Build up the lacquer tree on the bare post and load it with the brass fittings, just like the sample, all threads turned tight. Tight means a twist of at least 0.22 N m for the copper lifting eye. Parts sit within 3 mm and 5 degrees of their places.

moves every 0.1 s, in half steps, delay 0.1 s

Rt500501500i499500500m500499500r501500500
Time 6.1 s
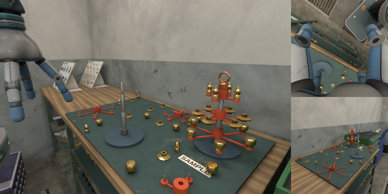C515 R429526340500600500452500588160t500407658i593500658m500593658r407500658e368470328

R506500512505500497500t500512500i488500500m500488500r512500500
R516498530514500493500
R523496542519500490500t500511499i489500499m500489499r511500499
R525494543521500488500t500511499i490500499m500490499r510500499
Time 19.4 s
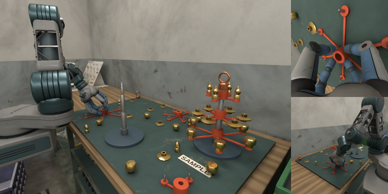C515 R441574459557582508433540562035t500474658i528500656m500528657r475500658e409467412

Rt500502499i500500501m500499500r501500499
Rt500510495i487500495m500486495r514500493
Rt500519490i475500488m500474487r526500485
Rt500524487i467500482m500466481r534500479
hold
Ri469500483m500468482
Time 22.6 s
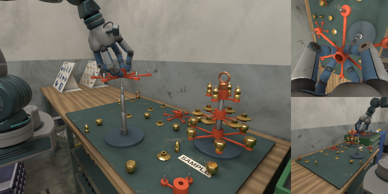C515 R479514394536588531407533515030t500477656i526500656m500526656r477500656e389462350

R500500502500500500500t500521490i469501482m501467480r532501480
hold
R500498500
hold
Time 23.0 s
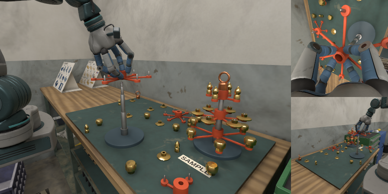C515 R479515394536588531407533515030t500477656i526500656m500526656r477500656e389462350

R498504501501496502500
R500512502503494503500
R500524502501496502500
R500534502
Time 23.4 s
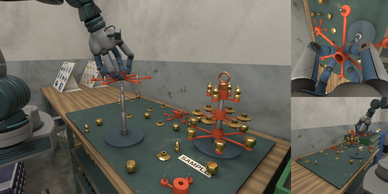C515 R479516394534588533406532513030t500477656i526500656m500526656r477500656e390461351

R500546502
R500554500
R499556498t500520490i468501481m501467480r532501480
R498556500
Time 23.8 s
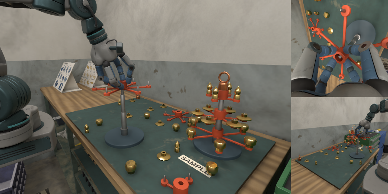C515 R479526394534588533406532512030t500477656i526500656m500526656r477500656e390461351

R498556500
R500554500
R500554500
R498554500
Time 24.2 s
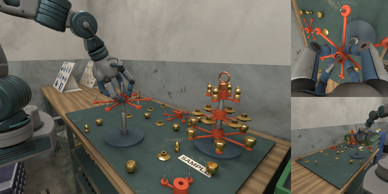C515 R479538394534588533406532512030t500477656i526500656m500526656r477500656e392461351

R498542500
R498528500
R500512500
R500502500
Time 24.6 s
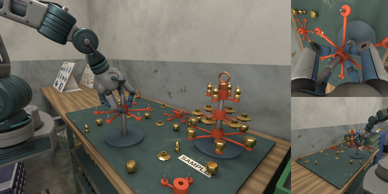C515 R479548394534588533406532512030t500477656i526500656m500526656r477500656e395461352

hold
Ri468501481m501467479r532501480
R500500500i468501481m501467479r532501480
R500512500505500495500i468501481m501467479r532501480e502498492
R499526498508500492500i468501481m501467480r532501480e506496491
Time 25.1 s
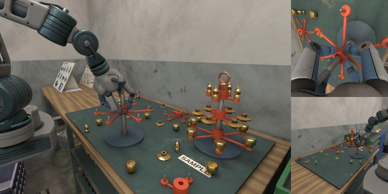C515 R479548394534588533406532512030t500477656i526500656m500526656r477500656e395461352

R499542498506500493500i468501481m501467480r532501480e519498496
R500556500i468501481m501467480r532501480e533500501
R500556500i468501481m501467480r532501480e534506504
R500544500i468501481m501467480r532501480
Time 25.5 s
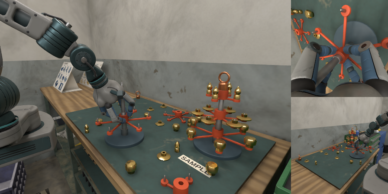C515 R479560394537586536407535514030t500477656i526500656m500525656r477500656e401460351

R500530500i468501481m501467480r532501480
R502518500i468501481m501467480r532501481
R500510500i468501481m501467480r532501481
Ri468501481m501467480r532501481
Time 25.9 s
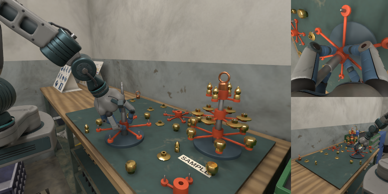C515 R479564394537586536407535514030t500477656i526500656m500525656r477500656e404461352

Ri468502481m501467480r532502480
Rt500520491i468502481m501467480r532502480
Rt500515493i475501487m501474486r525501486
Rt500505498i491500496m500491496r509500496
Rt500499500i501500500m500501500r499500500
Rt500497500i503500500m500503500r497500500
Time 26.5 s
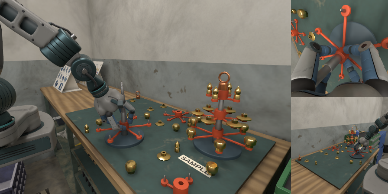C515 R479564394538585536407535514032t500476657i527500656m500526656r476500657e404461352

Rt500496500i504500500m500504500r496500500
hold
Ri503500500m500503500
Rm500503500
Rt500496500i506500501m500506501r495500500
R497490497t500495500i508500501m500508501r494500500
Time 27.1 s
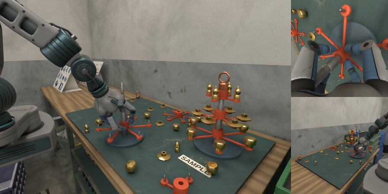C515 R479564394538585536407535514040t500471657i531500656m500530656r472500657e404461352

R490478491t500495500i509500501m500508501
R480456481500500502500i504500501m500505501r497500501
R467440474499500504500t500501501i497500501m500497501r501500501
R454438469496504507500i496500501
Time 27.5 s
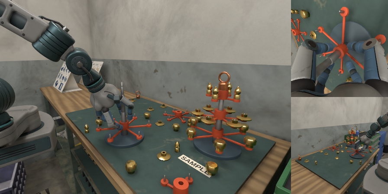C515 R476558391537586536407534514053t500466657i539500657m500538657r466500657e398460350

R440450468493508513500i495500500m500495500
R427476479490510518500t500502499i497500499m500497499r503500499
R419502496487512522500t500500499i497500500m500499500r500500499
R423518532486514524500m500499500e490498483
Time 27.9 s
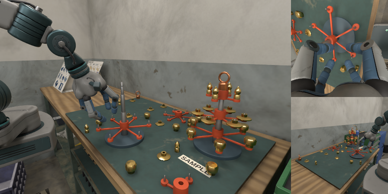C515 R462550385531591529405526518046t500468657i534500657m500533657r468500657e382461346

R432524564486512524500t500499500r499500500e529494490
R445526588485508521500t500500501e564496509
R463526600485506519500e590496529
R478528606486506517500
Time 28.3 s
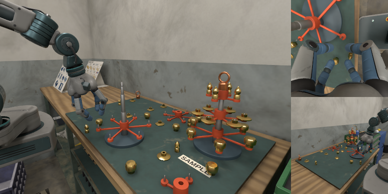C515 R448555399518597516404514524046t500467657i532500658m500532657r468500657e386461344

R486530606486504517500
R493536593484504517500
R498540571486504517500
R501538541491504512500
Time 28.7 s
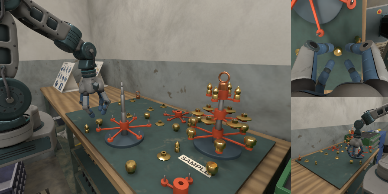C515 R445562420506600504404504526046t500468658i532500658m500532657r468500657e407461361

R502530517494502507500
R499516504497500503500
hold
hold
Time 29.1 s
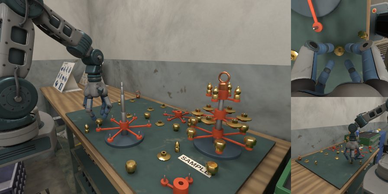C515 R445568424500600500404500527046t500468658i532500658m500532657r468500657e414463372

hold
hold
R502504500
R502510499
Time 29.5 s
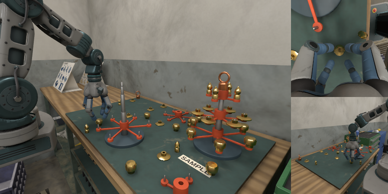C515 R445568423500600500404500527046t500468658i532500658m500532657r468500657e414463372

R500518498
R499524498t500506500i495500500m500495500r504500500
R500522498
R500518500t500506500i495500500m500495500r504500501
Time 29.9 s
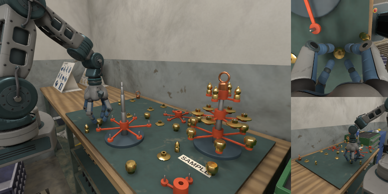C515 R445572423500600500404500527038t500472658i529500658m500529657r470500657e416463374

R500512500t500506500i495500500m500495500r504500501
R500508500t500506500i495500500m500495500r505500500
Rt500506500i495500500m500495500r506500500
Rt500500499i495500500m500495500r506500500
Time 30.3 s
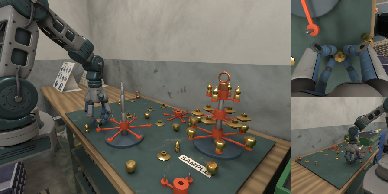C515 R445574423500600500404500527028t500478658i524500658m500525658r474500658e416464375

Ri499500500m500500499r506500500
Rt500507497i492500496m500492496r507500496
Rt500514495i484500492m500485493r514500492
Rt500517493i477500488m500478489r520500488
hold
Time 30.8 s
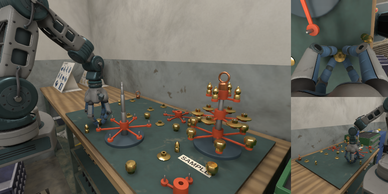C515 R445574423500600500404500527026t500479657i522500658m500524657r477500657e416464375

Ri479500489
R500498500
R500490500502502500500
R502476499500504502500
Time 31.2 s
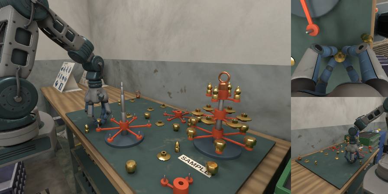C515 R445573423500600500404500528024t500479657i522500657m500523657r478500657e416464374

R514456493500510502500
R529440490500516500500
R544432479498520501500
R556434472498522501500
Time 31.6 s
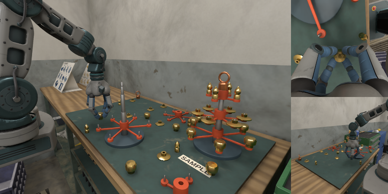C515 R451562420499600500407499538024t500479657i522500657m500523657r478500657e415462369

R563454467500522500500
R559476466500518498500
R543492475500512498500
R525500487500508498500
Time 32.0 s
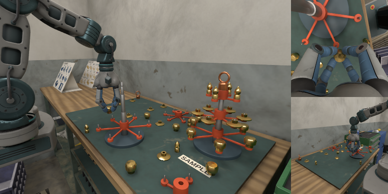C515 R463555414499600500413499550024t500479657i522500657m500523657r478500657e416462367

hold
R502500499
hold
hold
R500506502
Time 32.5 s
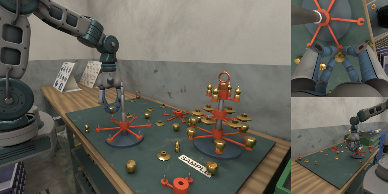C515 R464556413500600500414500551024t500479657i522500657m500523657r478500657e416462367

R500514502499500498500
R500520502
R498520501
R498520500
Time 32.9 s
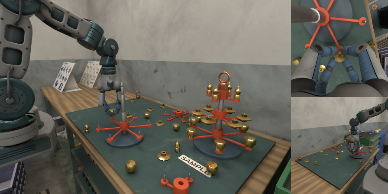C515 R464559414501600500414501551024t500479657i522500657m500523657r478500657e417462368

R500516500i478499488m501479490r519499490e501508504
R500510500
R499504498
hold
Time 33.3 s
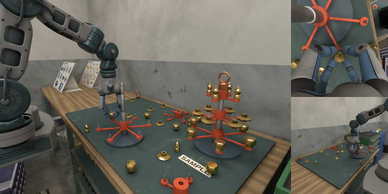C515 R464562414501600499414501551024t500479657i522500657m500523657r478500657e418464369

hold
hold
R500500500t500507497i489500495m501489496r510500496
Rt500501500i499500500m500501500r499500500
Rt500498500i502500500m500502500r498500500
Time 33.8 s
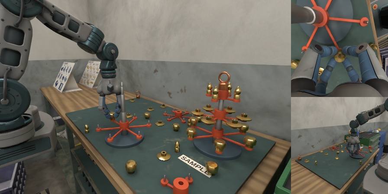C515 R464562413501600500414501551025t500479657i522500657m500523657r477500657e418464369

Rt500496500i504500500m500504500r496500500
Rt500493499i505500499m500505499r495500499
Rt500494500r495500500
Rt500497500m500501500r498500500
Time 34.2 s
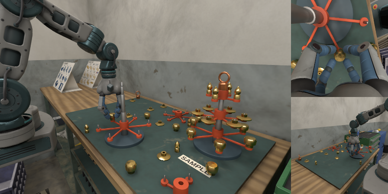C515 R464562413501600500414501551038t500472657i527500657m500529657r472500657e418463369

Ri501500500
R500492500t500496500i504500500m500503500r496500500
R500478500
R506460501500504500500m500503500
R518440502502506500500
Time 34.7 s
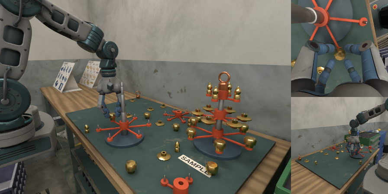C515 R464559413501600500414501551044t500468657i531500657m500531657r468500657e416463367

R540436505502514500500
R568446507504522499500
R594462511506530499500
R606478514506534499500
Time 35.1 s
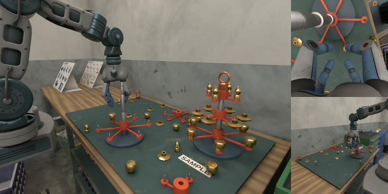C515 R472548414502600502420500560045t500468657i532500657m500532657r467500657e419463368

R609490515507534497500
R609498515509534498500
R609504517509534496500e576534528
R609512519509536496500
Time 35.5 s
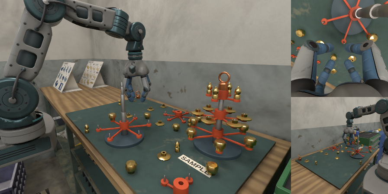C515 R495544418503600507437497578045t500468657i532500657m500532657r467500657e434467374

R607518518509534496500
R606526522509534496500
R604532522510534494500
R604534520510532494500
